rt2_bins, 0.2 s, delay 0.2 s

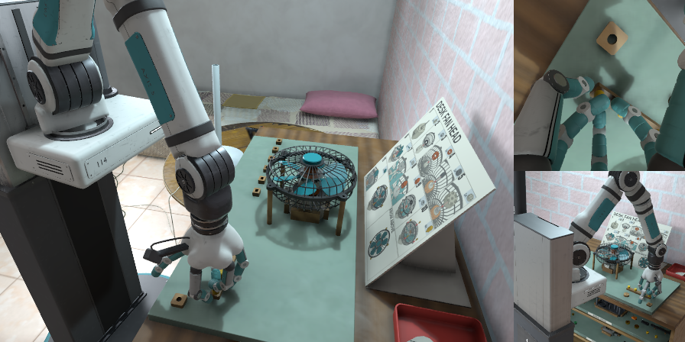R 473 -125 41, 0 0 -100, 9 100 0, 32, tips 0 -24 147, 110 -36 130, 13 19 146, -14 20 146, 6 -1 136. Base. Camera 731 -505 567, -35 78 -52, 91 41 0

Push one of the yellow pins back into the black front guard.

0 128 128 135 128 128 128 198 128 128 128 128 128 128 129 128 129 128 128 128 126 129 129 128 128 128
